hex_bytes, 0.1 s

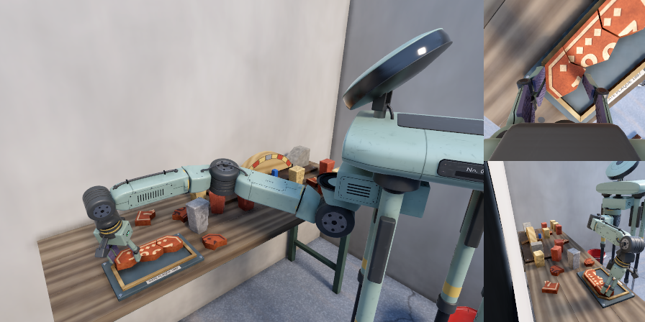R -360 603 732, 3 95 32, 99 0 -11, 65. Base. Camera 657, 0 36 93, 100 -1 0

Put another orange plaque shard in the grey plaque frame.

7F2800820800800800891800800800
